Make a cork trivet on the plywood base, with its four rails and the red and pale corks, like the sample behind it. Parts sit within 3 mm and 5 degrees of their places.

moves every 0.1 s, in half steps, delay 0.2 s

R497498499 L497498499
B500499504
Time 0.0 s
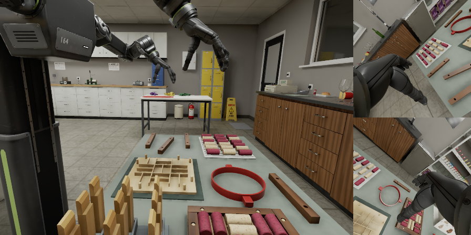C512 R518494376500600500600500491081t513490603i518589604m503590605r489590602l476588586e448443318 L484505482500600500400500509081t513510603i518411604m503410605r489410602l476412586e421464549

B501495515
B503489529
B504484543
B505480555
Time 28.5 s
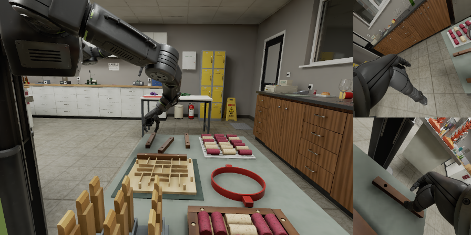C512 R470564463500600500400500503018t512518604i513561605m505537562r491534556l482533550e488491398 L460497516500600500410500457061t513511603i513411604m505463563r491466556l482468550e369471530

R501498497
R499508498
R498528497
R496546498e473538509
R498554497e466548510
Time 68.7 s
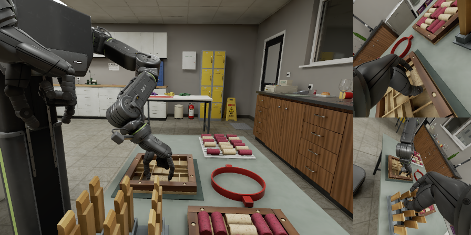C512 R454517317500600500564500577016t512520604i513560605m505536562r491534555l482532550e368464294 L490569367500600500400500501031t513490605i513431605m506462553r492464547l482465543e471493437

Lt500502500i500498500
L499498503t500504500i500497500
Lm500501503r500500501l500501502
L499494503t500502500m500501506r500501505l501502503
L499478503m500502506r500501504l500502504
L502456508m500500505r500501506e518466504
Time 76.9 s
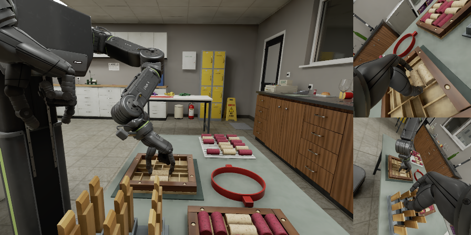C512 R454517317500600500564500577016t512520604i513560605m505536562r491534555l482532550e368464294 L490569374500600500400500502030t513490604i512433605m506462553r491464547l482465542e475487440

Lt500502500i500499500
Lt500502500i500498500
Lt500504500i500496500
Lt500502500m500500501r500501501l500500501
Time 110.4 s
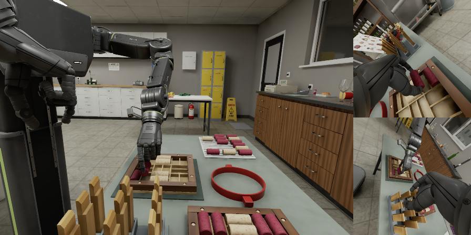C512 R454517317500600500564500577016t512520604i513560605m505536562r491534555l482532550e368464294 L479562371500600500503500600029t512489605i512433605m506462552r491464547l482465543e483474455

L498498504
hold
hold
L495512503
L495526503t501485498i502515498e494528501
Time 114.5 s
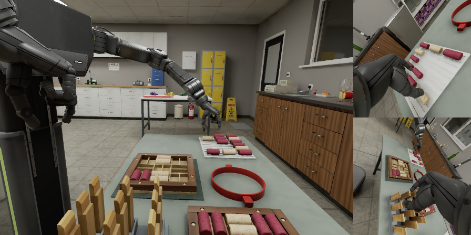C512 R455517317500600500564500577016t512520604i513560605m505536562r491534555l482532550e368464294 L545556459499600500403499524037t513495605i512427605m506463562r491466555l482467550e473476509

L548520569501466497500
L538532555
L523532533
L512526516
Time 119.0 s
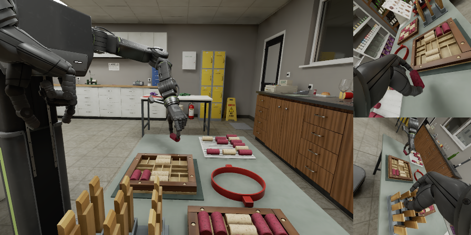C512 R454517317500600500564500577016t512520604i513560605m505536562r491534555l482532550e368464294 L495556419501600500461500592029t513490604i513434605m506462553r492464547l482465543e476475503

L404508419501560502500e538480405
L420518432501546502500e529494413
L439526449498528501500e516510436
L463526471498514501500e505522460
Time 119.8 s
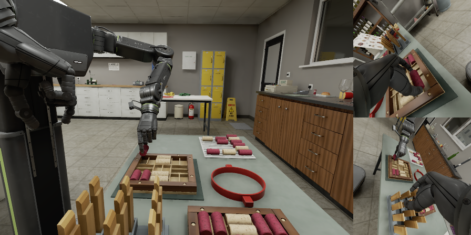C512 R454517317500600500564500577016t512520604i513560605m505536562r491534555l482532550e368464294 L473561399500600500503500600029t513490604i513434605m506462553r492464547l481465543e482477484

hold
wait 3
L498500505
hold
hold
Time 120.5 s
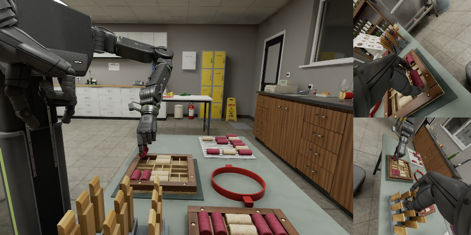C512 R454517317500600500564500577016t512520604i513560605m505536562r491534555l482532550e368464294 L473561399500600500503500600029t513490604i513434605m506462553r492464547l481465543e482477484

hold
hold
L497512502
L497526502t501485498i501514498
L497532502t501486498
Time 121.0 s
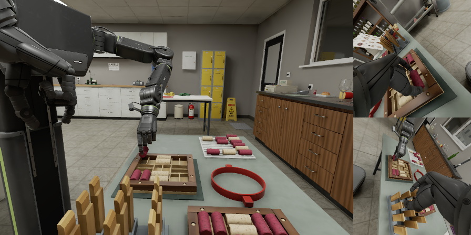C512 R454517317500600500564500577016t512520604i513560605m505536562r491534555l482532550e368464294 L473562399500600500503500600029t513490604i513434605m506462553r492464547l481465543e482478485

L498528501t501489499i501510499
Lt500496500i500504500
L498508501t500501500i500499500
Lt500501500i500499500
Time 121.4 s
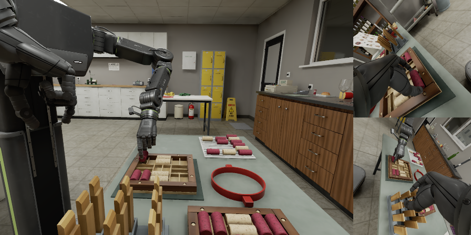C512 R454517317500600500564500577016t512520604i513560605m505536562r491534555l482532550e368464294 L473566399500600500503500600030t513490604i512433605m506462553r492464547l481465543e481481484

Lt500502500i500499500
Lt500502500i500498500
Lt500504500i500496500
Lt500502500m500501502r500500501l500500501
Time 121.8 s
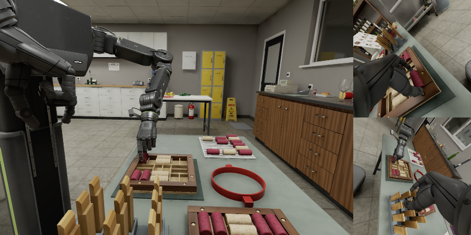C512 R454517317500600500564500577016t512520604i513560605m505536562r491534555l482532550e368464294 L473567399500600500503500600033t513492605i512431605m506462553r492464547l481465543e481482484

L499494503m500501505r500500503l500502502
L499476503r500503504l501502505
L502456508500498500500m500500505r500502505l500501503
L521442525500488500500t500499500m500500504r500500503l500500501
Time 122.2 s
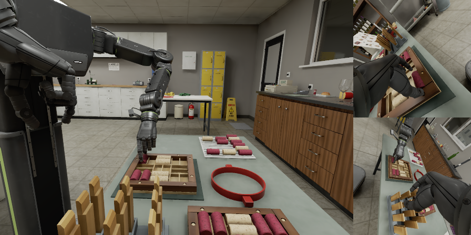C512 R454517317500600500564500577016t512520604i513560605m505536562r491534555l482532550e368464294 L473567399500600500503500600037t513495605i512428605m506463557r492464549l481466544e481481484

L542440545502472499500m500500504r500500503l500500501
L565454567500454500500r500500503l501501503
L581472583500440500500r500500502
L593488595500432500500e462506588
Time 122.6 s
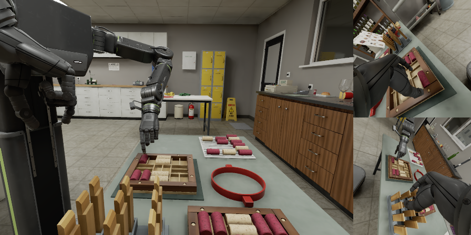C512 R454517317500600500564499577016t512520604i513560605m505536562r491534555l482532550e368464294 L478557405500600500490500599036t513494604i512428605m506463562r492466554l482467548e480476493

L600496600500430500500l500500501
L602498603500430500500
L604498602501428497500
L602500603502428499500
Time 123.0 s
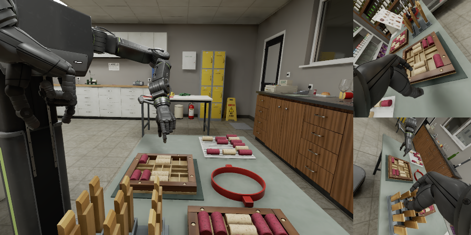C512 R454517317500600500564500577016t512520604i513560605m505536562r491534555l482532550e368464294 L492556418499600500458500591036t513494604i512428605m506463562r492466555l482467550e474477507

L602500603502428499500
L602500603500428500500e481498527
L602500603499428498500e486498520
L604498602501428497500e493500508
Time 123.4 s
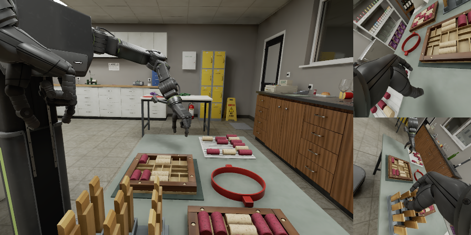C512 R454517317500600500564500577016t512520604i513560605m505536562r491534555l482532550e368464294 L509556434499600500425499566036t513494604i512428605m506463562r492466555l482467550e469478514

L601500601502428499500e498502501
L594504594502428499500e506508490
L585510585502430499500e511510482
L569522569502446499500
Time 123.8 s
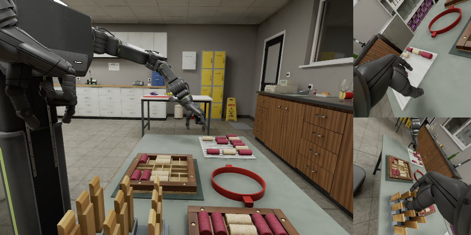C512 R454517317500600500564500577016t512520604i513560605m505536562r491534555l482532550e368464294 L528556453499600500403499526036t513494604i512428605m506463562r492466555l482467550e468478515

L553530553501466497500
L532532532
L516526516
L505516504500498500500
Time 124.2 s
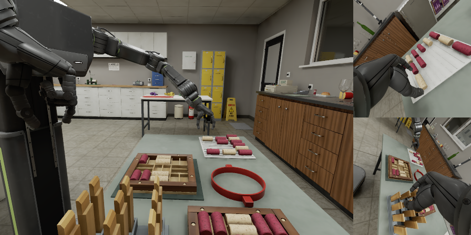C512 R455517317500600500564500577016t512520604i513560605m505536562r491534555l482532550e368464294 L538559462500600500400500503036t513494604i512428605m506463562r492466555l482467550e469480513

hold
L497502499
hold
hold
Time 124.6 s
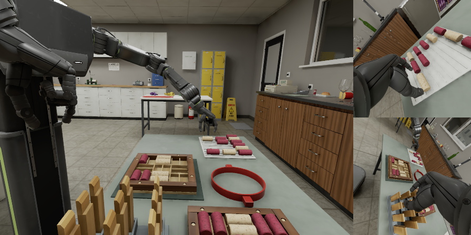C512 R454517317500600500564500577016t512520604i513560605m505536562r491534555l482532550e368464294 L539562463500600500400500501036t513494604i512428605m506463562r492466555l482467550e470481512

hold
hold
hold
L497498499
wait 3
L500516500
L500530500500502500500
L500542500
L498540501t500498500i501502500
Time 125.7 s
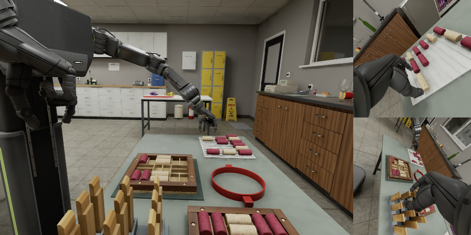C512 R454517317500600500564500577016t512520604i513560605m505536562r491534555l482532550e368464294 L539563463500600500400500501036t513494604i512428605m506463562r492466555l482467550e470482511

L498530501t500495500i501504500
L498518501i500504500
Lt500496500i500505500
L497498499t500499500i500501500
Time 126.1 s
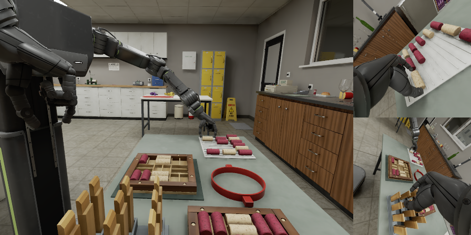C512 R455517317500600500564500577016t512520604i513560605m505536562r491534555l482532550e368464294 L539570463500600500400500502031t513491605i513431605m506463562r492466555l482467550e470485509

L497480499t500494500i500506500m500500499l500500499
L494456497t501488499i501512499m500500497r500500497l500500498
L482432480t500485498i501515498l501500498
L465420458m500500497l501499498e502464515
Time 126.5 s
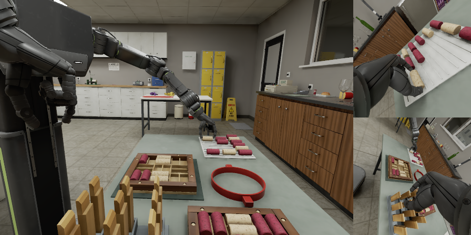C512 R455517317500600500564500577016t512520604i513560605m505536562r491534555l482532550e368464294 L539569463500600500400500502030t513490605i513432606m506463562r492466555l482467550e470484510

L445432430t500483497i501516497m500500497r500500498l501499498
L429454411r500500498l500500498
L419478397m500500497r500500498l500500498
L414490392
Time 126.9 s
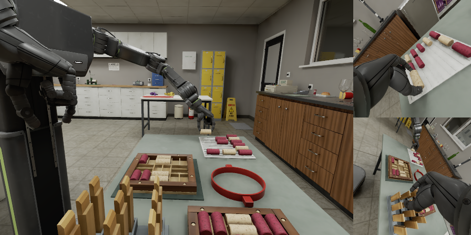C512 R454517317500600500564500577016t512520604i513560605m505536562r491534555l482532550e368464294 L533558455500600500400500502028t512489604i512433605m506463558r492466552l483466547e470480511

L413496391t501484498m500500498r500500498l500500498e523524448
L414498392m500500498e526524440
L414500392e527526430
L414500392m500499498r499499498l500499499e525530422
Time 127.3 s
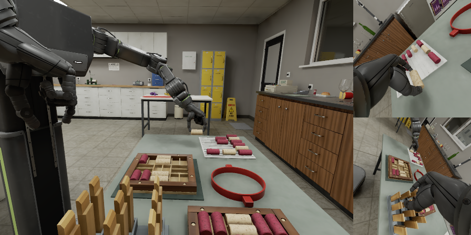C512 R455517317500600500564500577016t512520604i513560605m505536562r491534555l482532550e368464294 L520556438500600500400500502028t512489604i512433605m506463555r492466549l482467545e474484504

L413500391e528522411
L413500391e533504396
L412498389e540472376
L413498391e542444355
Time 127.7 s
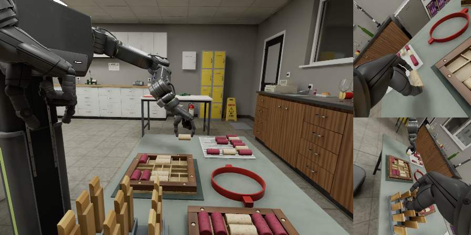C512 R454517317500600500564500577016t512520604i513560605m505536562r491534555l482532550e368464294 L504556417500600500400500502029t512489604i512433605m506462553r491465547l482466543e478487490

L414498392e533428339
L416498396e516432333
L417500398e496444335
L419506401e480462346
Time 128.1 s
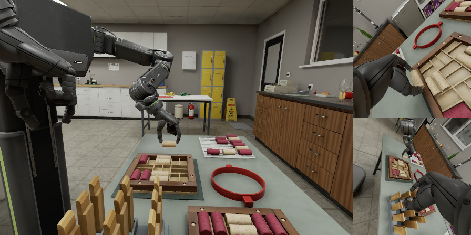C512 R454517317500600500564500577016t512520604i513560605m505536562r491534555l482532550e368464294 L491556401500600500400500502029t512489604i512433605m506462553r491465547l482466543e483478465

L429516416e471482372
L445526435e469504405
L467526461
L483524482
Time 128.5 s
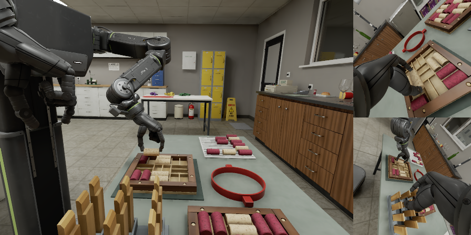C512 R454517317500600500564500577016t512520604i513560605m505536562r491534555l482532550e368464294 L479558385500600500400500502029t512489604i512433605m506462553r491465547l482466543e480474443

hold
hold
hold
hold
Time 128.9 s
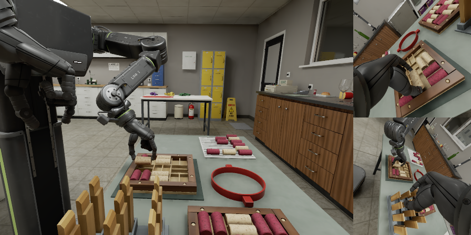C512 R454517317500600500564500577016t512520604i513560605m505536562r491534555l482532550e368464294 L476562382500600500400500502029t512489604i512433605m506462553r491465547l482466543e478476440

L498512501500502500500
L500526500t501485498i502515498r500499499l500499499
L500532500i502514498
L500528500t500489499i501510499r500499500
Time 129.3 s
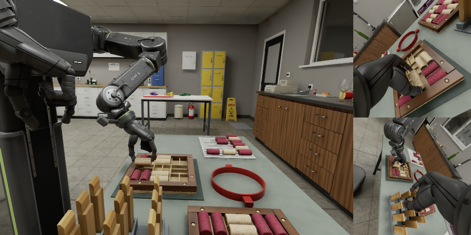C512 R454517317500600500564500577016t512520604i513560605m505536562r491534555l482532550e368464294 L476564381500600500400500503029t512489604i513433605m506462553r491465547l482465543e478477439

Lt500496500i500504500r500500501l500501501
L499508503t500501500i499500500r500501501
Lt500501500i499499500r500501500
Lt500502500i500498500
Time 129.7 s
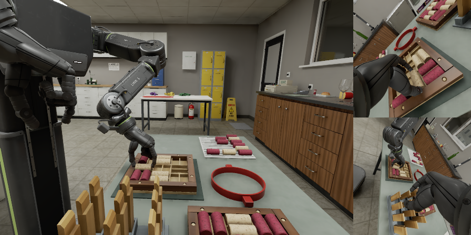C512 R454517317500600500564500577016t512520604i513560605m505536562r491534555l482532550e368464294 L476567381500600500400500503031t512491605i512431605m506462553r491465548l481466543e477480439

Lt500502500i500498500
Lt500503500i500496500
Li500497500m500501503r500500501l501500501
L499494503m500501506r500500503l501501503
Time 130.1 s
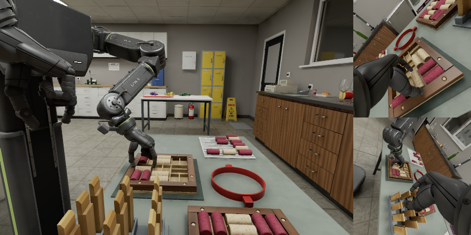C512 R454517317500600500564500577016t512520604i513560605m505536562r491534555l482532550e368464294 L476567381500600500400500503036t512493605i512428605m506462553r492465547l481466543e477480439

L499476503i501500500m500502506r500501503
L507454508t501500500m500500505r500501505l500501505e512466509
L535440521m500500504e522452531
L570438539r500500504e530442552
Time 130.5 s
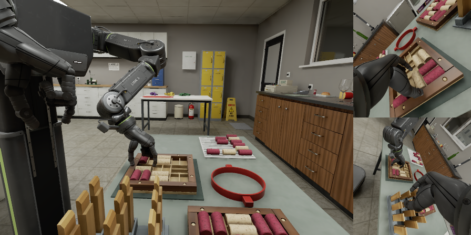C512 R454517317500600500564500577016t512520604i513560605m505536562r491534555l482532550e368464294 L476564382500600500400500503036t512494605i513427605m506464559r492466551l482467547e477478440

L599454554r500500502e530448570
L617472565e526462575
L624488570r500500501e521472578
L625494572e516482574
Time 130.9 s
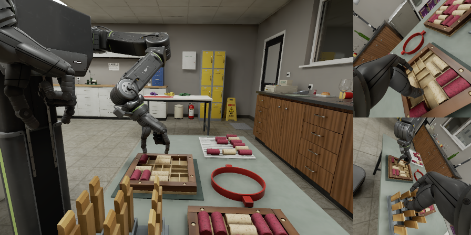C512 R454517317500600500564499577016t512520604i513560605m505536562r491534555l482532550e368464294 L493556390500600500400500503036t513494605i513428605m506463562r492466555l482467550e482469450

L628496572e512496574
L628498572e507510574
L628498572
L629500574
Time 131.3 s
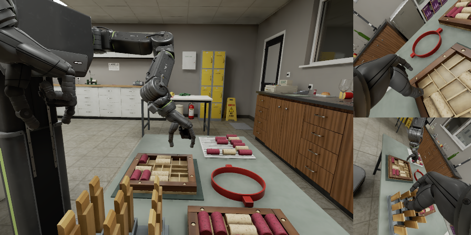C512 R454517317500600500564499577016t512520604i513560605m505536562r491534555l482532550e368464294 L511556400499600500400499503036t513494605i513428605m506463562r492466556l482467550e485468462

L628498572e499524547
L628498572e496522537
L626502573e496524521
L623508571
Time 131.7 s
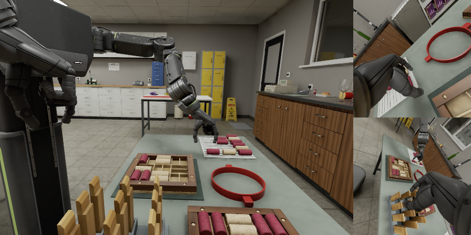C512 R454517317500600500564500577016t512520604i513560605m505536562r491534555l482532550e368464294 L533556411499600500400499503036t513494605i513428605m506463562r492466556l482467550e485471471

L605520560
L581532546
L548534528
L522528515
